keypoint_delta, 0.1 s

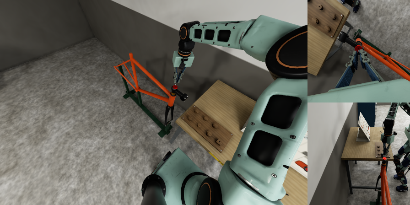R 152 487 480, 0 100 -1, -100 0 -4, 9. Base. Camera 684, 0 85 53, 100 0 0

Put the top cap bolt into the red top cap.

R502509499489500502507500502 B500500500
